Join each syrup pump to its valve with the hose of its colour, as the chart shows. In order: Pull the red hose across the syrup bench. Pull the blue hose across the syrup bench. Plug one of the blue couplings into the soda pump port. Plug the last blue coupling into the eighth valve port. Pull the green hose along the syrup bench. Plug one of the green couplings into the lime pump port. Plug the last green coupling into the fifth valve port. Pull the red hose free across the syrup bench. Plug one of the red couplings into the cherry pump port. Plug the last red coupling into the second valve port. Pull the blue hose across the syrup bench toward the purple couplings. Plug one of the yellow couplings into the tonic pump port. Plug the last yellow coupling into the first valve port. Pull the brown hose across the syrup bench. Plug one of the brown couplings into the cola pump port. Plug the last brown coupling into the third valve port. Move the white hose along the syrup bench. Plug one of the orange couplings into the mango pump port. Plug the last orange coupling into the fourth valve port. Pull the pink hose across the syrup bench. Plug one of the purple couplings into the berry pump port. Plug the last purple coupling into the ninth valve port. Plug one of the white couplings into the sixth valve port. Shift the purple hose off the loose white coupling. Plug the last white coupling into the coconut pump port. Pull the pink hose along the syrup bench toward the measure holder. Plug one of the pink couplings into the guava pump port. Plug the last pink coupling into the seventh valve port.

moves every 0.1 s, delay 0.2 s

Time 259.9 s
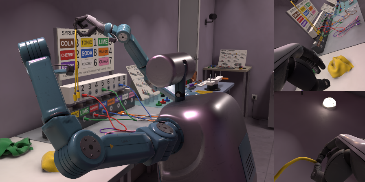C510 R429494606409541501459409491000t518538607i520552608m506545563e523552633 L435552479500598519515519403024t515473624i524434625m506434625e466566419

hold
hold
hold
hold
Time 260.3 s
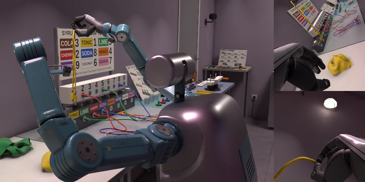C510 R429494605409541501459409491000t518538607i520552608m506545563e522552631 L434552478500598519515519403024t515473624i524434625m506434625e465566417

hold
hold
hold
hold
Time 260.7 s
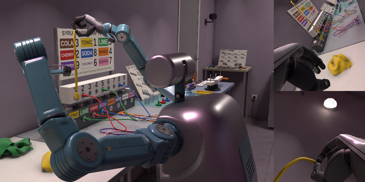C510 R429494605409541501459409491000t518538607i520552608m506545563e522552631 L434552478500598519515519403024t515473624i524434625m506434625e466566417

hold
hold
hold
hold
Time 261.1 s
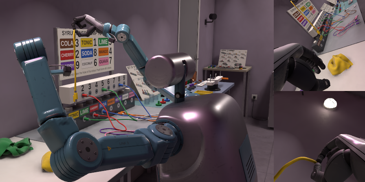C510 R429494605409541501459409491000t518538607i520552608m506545563e522552631 L434552478500598519515519403024t515473624i524434625m506434625e466566417

hold
hold
hold
hold
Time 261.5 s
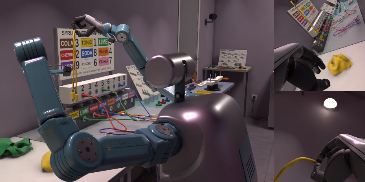C510 R429494605409541501459409491000t518538607i520552608m506545563e522552631 L434552478500598519515519403024t515473624i524434625m506434625e466566417

hold
hold
hold
hold
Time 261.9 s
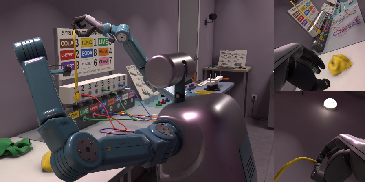C510 R429494605409541501459409491000t518538607i520552608m506545563e522552631 L434552478500598519515519403024t515473624i524434625m506434625e466566417

hold
hold
hold
hold
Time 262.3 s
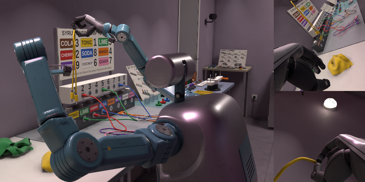C510 R429494605409541501459409491000t518538607i520552608m506545563e522552631 L434552478500598519515519403024t515473624i524434625m506434625e466566417

hold
R500513500501500496500
R500527499501499493500
R500534499501499491500
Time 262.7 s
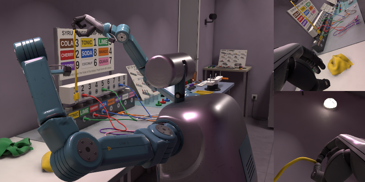C510 R429496605410543501457410491000t518538607i520552608m506545563e523552632 L434552478500598519515519403024t515473624i524434625m506434625e466566417

R501533499501499491500
R501532499501500491500
R500533499501500491500
R500533499501499491500
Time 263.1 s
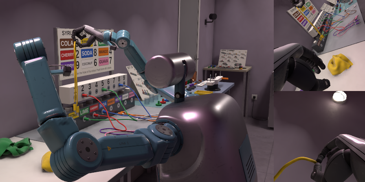C510 R429510604416554501446416489000t518538607i520552608m506545563e524558635 L434552478500598519515519403024t515473624i524434625m506434625e466566417

R500533499501499491500
R500533499501499491500e505507506
R500533499501499491500
R501533499501499491500
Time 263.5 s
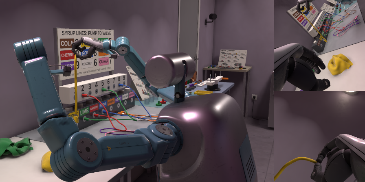C510 R430525604423564501436424487000t518538607i520552608m506545563e525562638 L434552478500598519515519403024t515473624i524434625m506434625e466566417

R501533499501500491500
R501533500501500490500
R504532500501499491500
R512528503501500492500
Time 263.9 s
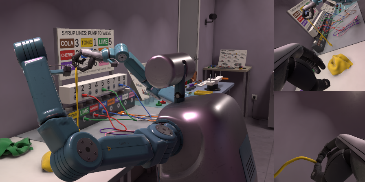C510 R430540604433574502427433485000t518538607i520552608m506545563e527566640 L434552478500598519515519403024t515473624i524434625m506434625e465566417

R521524507501500493500
R527520509501500494500
R531517510502500495500
R533518511502500495500e529504515
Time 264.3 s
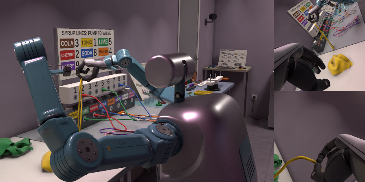C510 R438551606440580503421441484000t519538607i520552608m506545563e533570644 L434552478500598519515519403024t515473624i524434625m506434625e465566417

R535519512501500495500
R536522512501500494500
R537525513501500493500
R538526513501500492500
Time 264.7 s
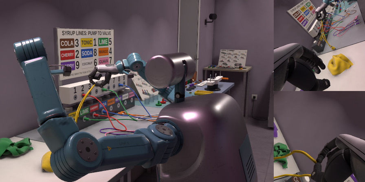C510 R454559611446584505417447483000t519538607i520552608m506545563e546573651 L434552478500598519515519403024t515473624i524434625m506434625e466566417

R538527513501500492500
R538528513501500492500
R537529513502500492500
R536530513501500491500
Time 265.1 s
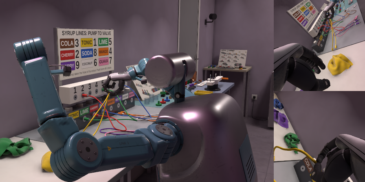C510 R470571617455589507412457482000t519538607i520553608m506545563e563577655 L434552478500598519515519403024t515473624i524434625m506434625e466566417

R536530512501500491500
R535531512501499491500
R534533512501499491500
R532534512500500491500
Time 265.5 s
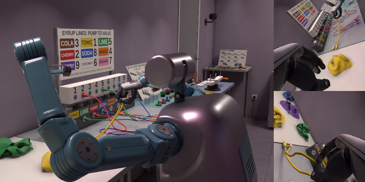C510 R486584622466594509407468481000t519537607i520553608m506545563e582578654 L434552478500598519515519403024t515473624i524434625m506434625e466566417

R532535511500500490500
R531536511500500490500
R530536511500499490500
R529535511500499490500
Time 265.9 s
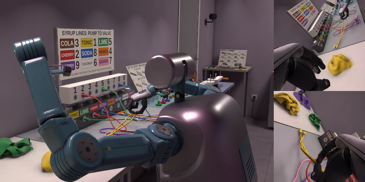C510 R500600627479597509404481481000t518537607i520553608m506545563e600575649 L434552478500598519515519403024t515473624i524434625m506434625e466566417

R528533510500500491500
R525528510499500493500e520493487
R521521510499500494500
R513512507
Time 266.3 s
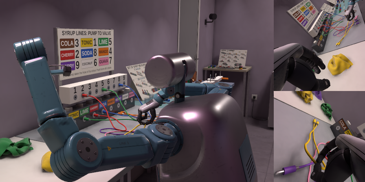C510 R513614632491599509402493480000t518537607i520553608m506545563e611571643 L434552478500598519515519403024t515473624i524434625m506434625e466566417

hold
hold
hold
hold
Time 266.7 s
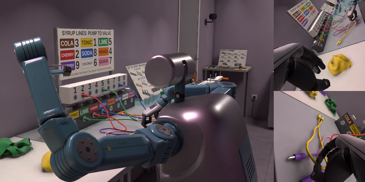C510 R516617634494599508402496480000t518537607i520553608m506545563e614570641 L434552478500598519515519403024t515473624i524434625m506434625e466566417

hold
R499500501
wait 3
Rt500509496i500493497
Rt500501505i498504509m500497510
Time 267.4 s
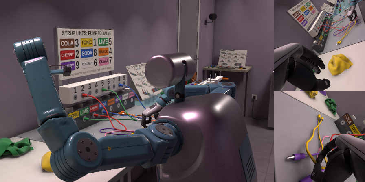C510 R516617634494599508402496480000t518537607i520553608m506545563e613570641 L434552478500598519515519403024t515473624i524434625m506434625e465566417

Rt500480517i499528518m499507540
Rt497459517i503547515m499540559
Rt498454509i502540506m500556549
Ri504525498m501550522
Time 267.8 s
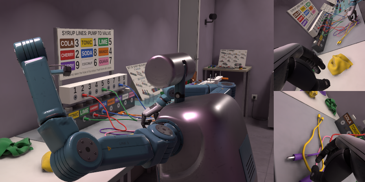C510 R516617634494599508402496480031t518519624i519580627m505550604e613570641 L434552478500598519515519403024t515473624i524434625m506434625e465566417

Rt499486497i503511498m501525503
Rm501514499
hold
R499496500t500503501i501497501m500497499
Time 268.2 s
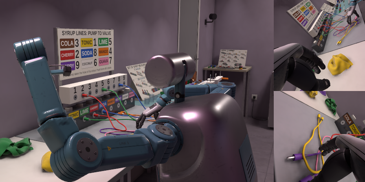C510 R516617634494599508402496480096t516489623i523605625m506601626e613570641 L434552478500598519515519403024t515473624i524434625m506434625e465566417

R497482503500499500500t500509502i500492501m500489500
R495467506499498501500t500511501i500489500m500488500
R493456508498496502500t500512500m500488500
R493450509497495502500t499510499i501496498m500488500
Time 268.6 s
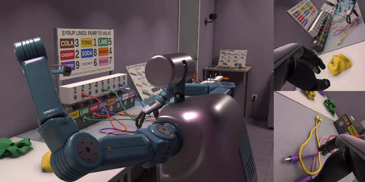C510 R515609635493599508402495479084t516496625i523596627m506595625e612571642 L434552478500598519515519403024t515473624i524434625m506434625e465566417

R495447509497495502500t499510500i501494499m500488500
R500447508496494502500t500512500i500488500m500488500
R507448508495492503500t500512500i500488500m500488500
R512449507494491503500t500510500i500488500m500488500
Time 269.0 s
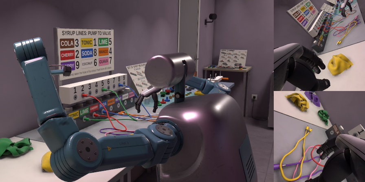C510 R513587639490599502405491472059t515509625i524586625m506580626e604573647 L434552478500598519515519403024t515473624i524434625m506434625e466566417

R514450508494490503500t500510500i500488500m500495500
R512451509494490503500t500509500i500488500m500495500
R506455510495492502500t500508500i500495500m500497500e464495512
R501463509497495501500t500504500i500496500
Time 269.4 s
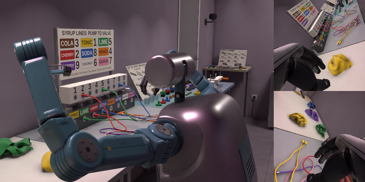C510 R518565642485598492410483459033t515522625i524570625m506570626e593574651 L434552478500598519515519403024t515473624i524434625m506434625e466566417

R499479505t500501500
Rt501506498i499495499m500496498
R500500500t500501500i500499500m500499500
hold
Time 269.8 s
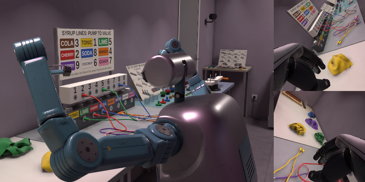C510 R518555644484598488412481456024t515527624i524566625m506566625e584571654 L434552478500598519515519403024t515473624i524434625m506434625e466566417

Rm500502501 B500499500
Ri500501500 B501495500
B503488500
B505479500
B507471500
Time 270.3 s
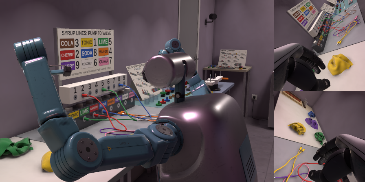C510 R519555645484598488412481456025t515527625i524566625m506567625e584571656 L435552479500598519515519403024t515473624i524434625m506434625e466566419

B509463500
B511457500
B512451501
B513446501
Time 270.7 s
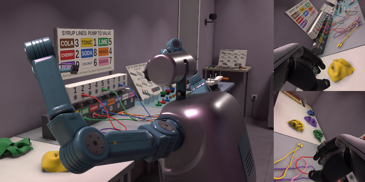C510 R522555659484598488412481456025t515527625i524566625m506567626e588571672 L438552493500598519515519403024t515473624i524434625m506434625e470566435

B514441500
B515438500
B515435500
B516434501
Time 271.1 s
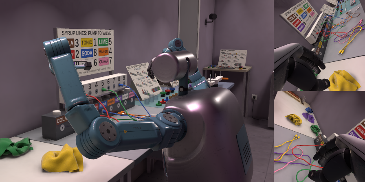C510 R528555684484598488412481456025t515527625i524566625m506567626e594571697 L444552518500598519515519403024t515473624i524434625m506434625e476566460

B516434501
B516434500
B515435500
B515438500
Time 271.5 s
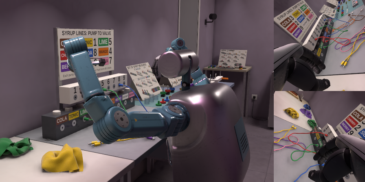C510 R535555713485598488412481456025t515527625i524566625m506567626e601571727 L451552547500598519515519403024t515473624i524434625m506434625e484566490

B514442500
B513446500
B512451501
B511457501
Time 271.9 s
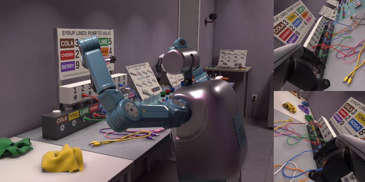C510 R541555741484598488412481456025t515527625i524566625m506567626e608571753 L458552575500598519515519403024t515473624i524434625m506434625e490566516

B509464500
B507471500
B505479500
B503487500
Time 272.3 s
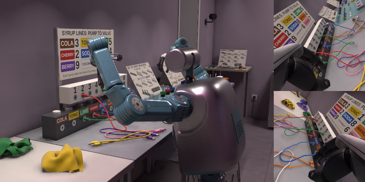C510 R546555759484598488413481456025t515527625i524566625m506567626e611571770 L462552593500598519515519403024t515473624i524434625m506434625e494566533

hold
hold
hold
hold
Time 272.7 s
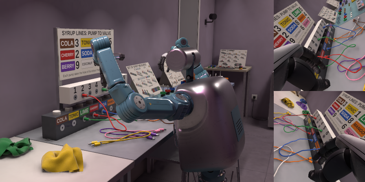C510 R547555764484598488413481455025t515527625i524566625m506567626e612571773 L464552598500598519515519403024t515473624i524434625m506434625e495566536

hold
hold
hold
L496516502499499500500
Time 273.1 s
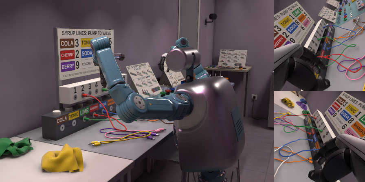C510 R547555763484598488413481455025t515527625i524566625m506567626e612571773 L464552597500598519515519403024t515473624i524434625m506434625e495566536

L492532505498497501500
L490544506497496502500
L489548506496495502500
L489550507495494502500
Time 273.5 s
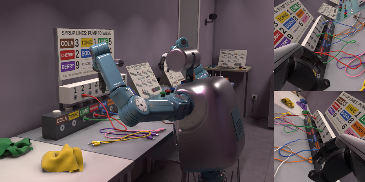C510 R547555763484598488413481455025t515527625i524566625m506567626e612571773 L461563599498599516519516403024t515473624i524434625m506434625e499570532

L488550507495493502500
L488551507495493503500
L488550507494493503500
L489547507494494502500
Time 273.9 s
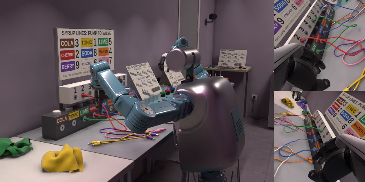C510 R547555763484598488413481455025t515527625i524566625m506567626e612571773 L456585601494599508527509404024t515473624i524434625m506434625e504574528

L490544507495495502500
L492537506496495501500
L495529504497496501500
L498516502
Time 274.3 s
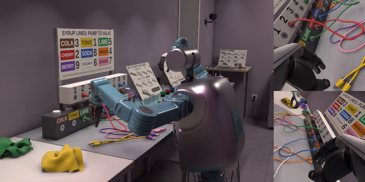C510 R547555763484598488413481455025t515527625i524566625m506567626e612571773 L451604604492600500535503406024t515473624i524434625m506434625e505576528

hold
L500500500
hold
hold
hold
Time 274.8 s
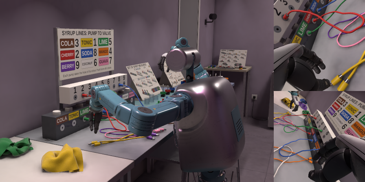C510 R547555763484598488413481455025t515527625i524566625m506567626e612571773 L451608604491600498537502407024t515473624i524434625m506434625e505576528

L499515504501504499500
L498529508501507498500
L498530507
L499523504500503500500
L499514503500503500500
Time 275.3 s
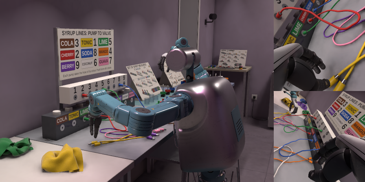C510 R547555763485598488413481456025t515527625i524566625m506567626e612571773 L450617607493600500531502405024t515473624i524434625m506434625e503577528

L498508504500504500500
L498504507500506500500
L499504508500508500500
L499505505
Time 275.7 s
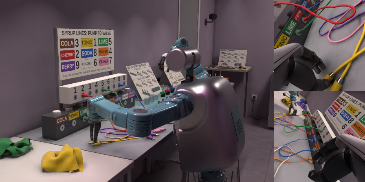C510 R547555763484598488413481455025t515527625i524566625m506567626e612571773 L449621609493600500525502403024t515473624i524434625m506434625e501578530

L499506502
hold
hold
hold
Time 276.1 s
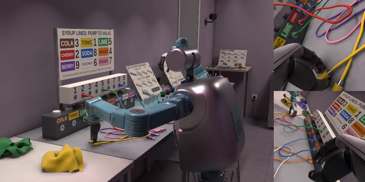C510 R547555763484598488413481455025t515527625i524566625m506567626e612571773 L449623610493600500520502402024t515473624i524434625m506434625e500579531

L500501500t500494500i500505500m500505500
L500502500
Lt500494500i500505500m500505500
Lt500495500i500505500m500505500
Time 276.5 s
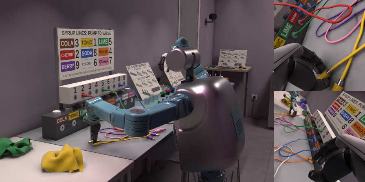C510 R547555763484598488413481455025t515527625i524566625m506567626e612571773 L449623610493600500520502402018t515470625i524437625m506437625e500579531

Lt501494500i500505500m500505500
L500503500t501499500i500505500m501500500
Lt501492498i499503499m500503499
Lt502480493i498508497m499508496
